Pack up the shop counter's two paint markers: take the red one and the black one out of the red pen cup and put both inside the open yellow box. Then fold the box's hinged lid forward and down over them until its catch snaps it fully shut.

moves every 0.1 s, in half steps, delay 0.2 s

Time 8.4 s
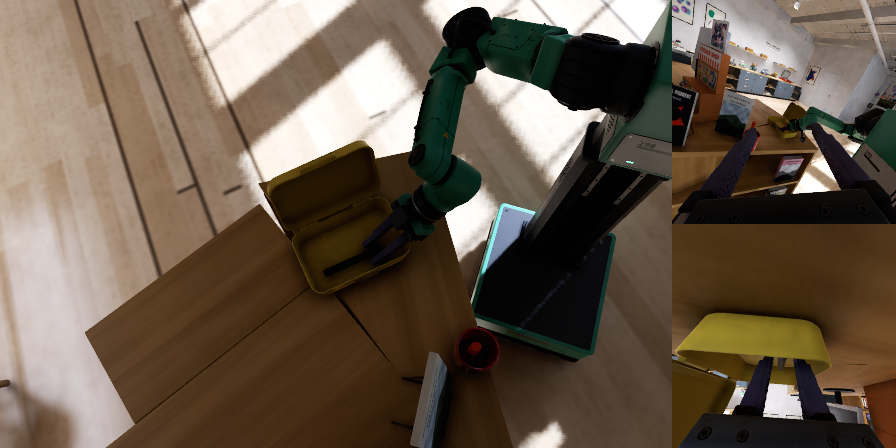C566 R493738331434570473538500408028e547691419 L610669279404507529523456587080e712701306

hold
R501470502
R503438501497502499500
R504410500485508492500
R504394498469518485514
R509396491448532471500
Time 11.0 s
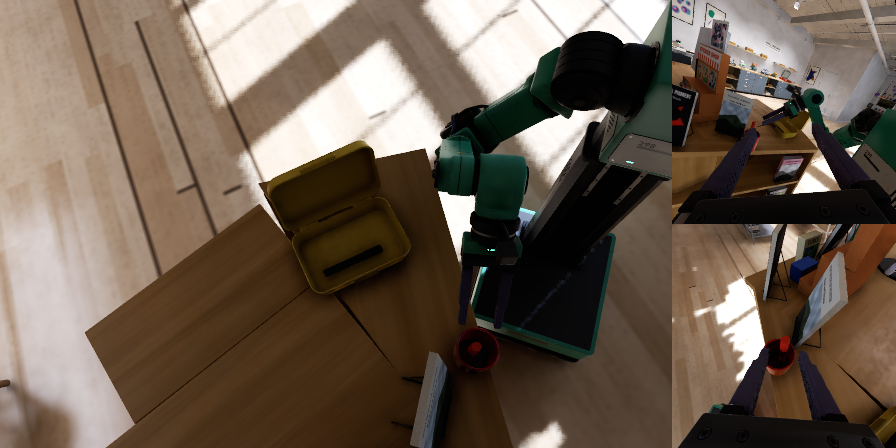C566 R536706288490571430401500514042e545715381 L610669279404507529523456587080e712701306

hold
hold
hold
hold
R498516483
R494534464
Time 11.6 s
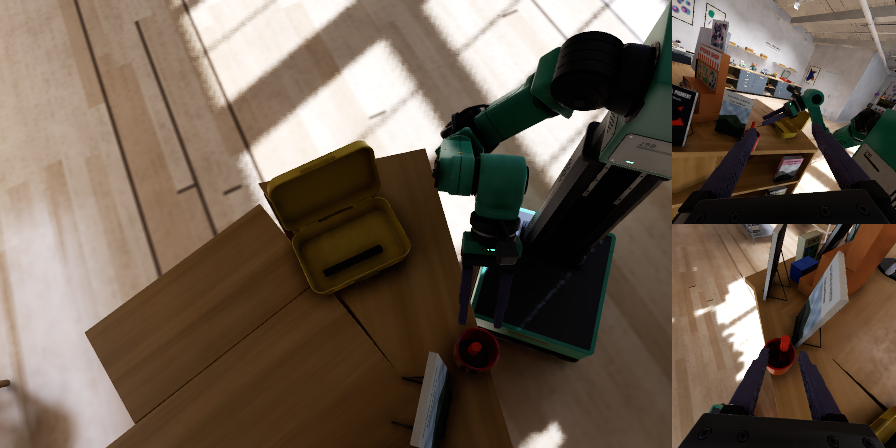C566 R537706288490571430401500514042e545715381 L611669279404507529523456587080e712701306

R493538461
R494534464500500500500
R497522477
R499512489500500500460
R501504497500500500460
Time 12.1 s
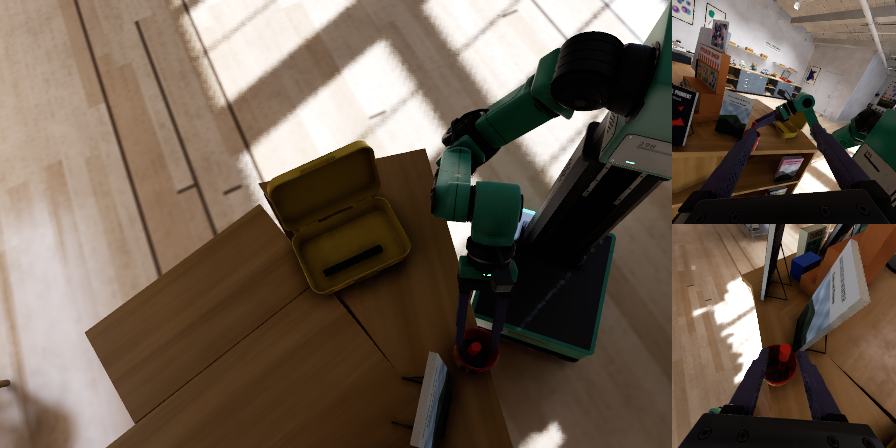C566 R535714280490571430401500514042e546716379 L610669279404507529523456587080e712701306

R500502500500500500463
hold
R501500502
hold
hold
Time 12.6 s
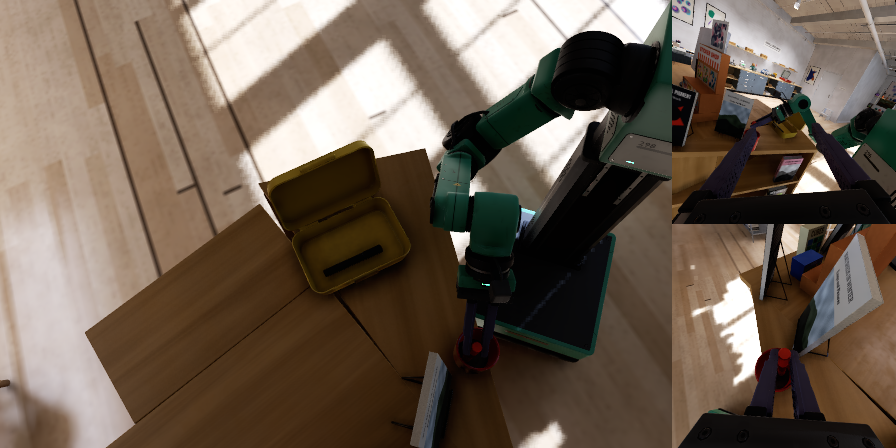C566 R535715278490571431401500514015e546716378 L611669279404507529523457587080e712701306

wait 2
R501478502e497498486
R501452502e484492470
R500418500e466476450
R498398505500498504500e444454451
R482400526503486523500e427430483
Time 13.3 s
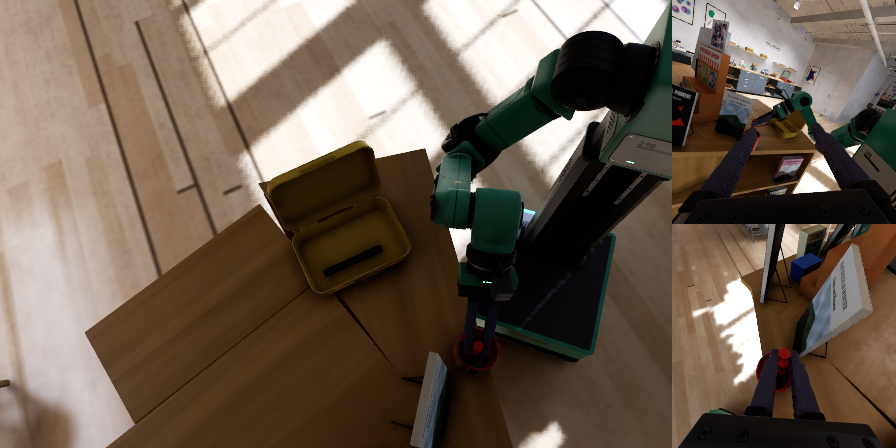C566 R535711278490571431401500514015e544715375 L611669279404507529523456587080e712701306

R462418552509472547500e424416532
R444454578519460565500
R434488592527454579500
R432516598535450581500e512494589
R435532594544448581500e531512583
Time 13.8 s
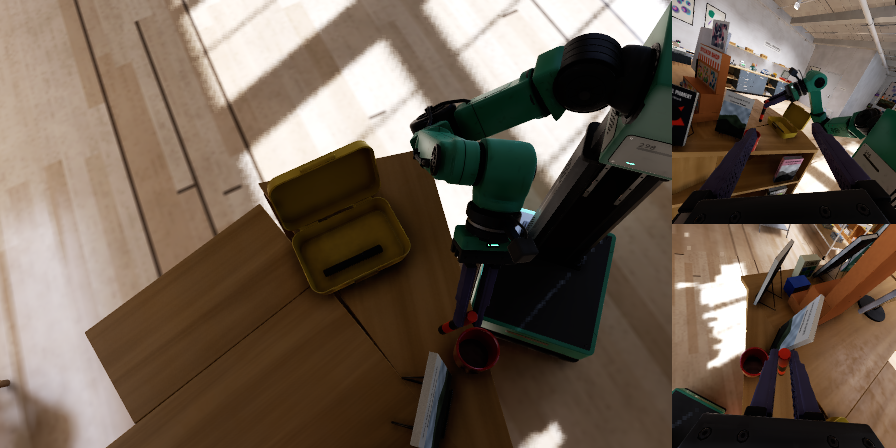C566 R527689288480572433405469495015e528698377 L611669279405507529523456587080e712701306

R435544590551448577500e543516579
R433552591556450574500e552514579
R435556594561450567500
R436558596565448562500
R438562592572448557500
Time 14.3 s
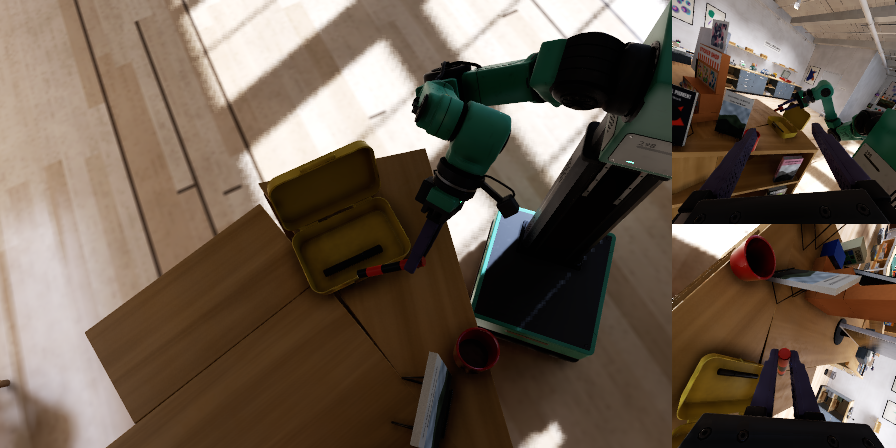C566 R509698312457572446463431438015e537701400 L611669279405507529523456587080e712701306

R439566590574450553500
R446572581571454543500e547480554
R455574572560460531500
R470564550536478517500
R487550530514492506500
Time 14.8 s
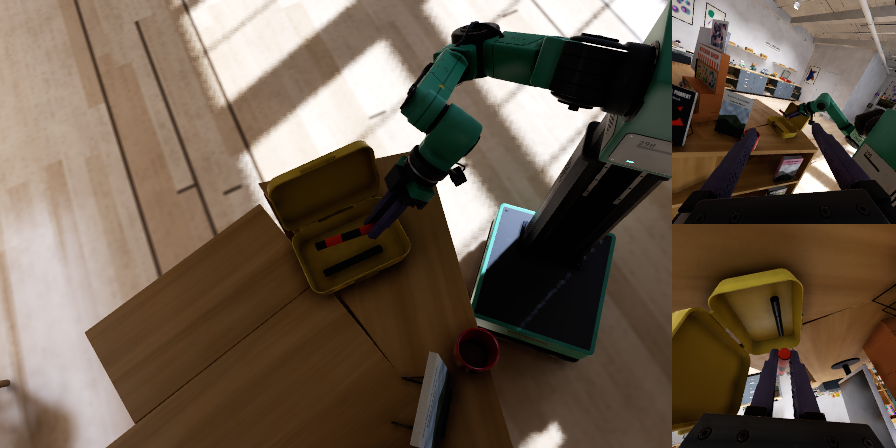C566 R493715335440573468528482406015e551697418 L610669279405507529523456587080e712701306

R496526514
R500508504
hold
R501498502
R501502502
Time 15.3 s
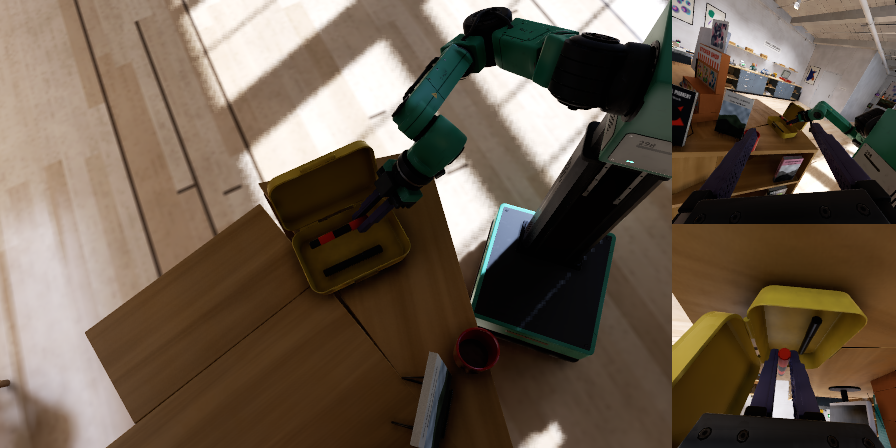C566 R489726342438574474539500408015e556695422 L610669279404507529523456587080e712701306

R503520496
R505540493501500497500
R505546493
R504540498
R503528501
